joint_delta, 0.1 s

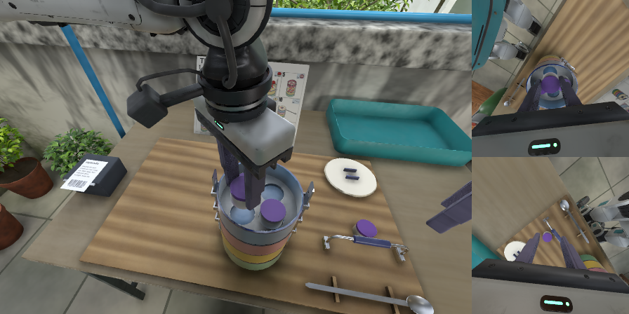R joints 122 75 -109 121 -78 96 2, 362 -342 224, 0 0 -100, -67 74 0, 55. L joints 117 21 -93 113 -67 84 43, 341 20 270, 5 -6 -100, 74 67 0, 46. Torso joints 358. Base. Camera 150 9 548, 69 8 -72, 11 -99 0

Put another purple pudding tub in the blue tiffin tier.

L474499476520464473514496 B500500500
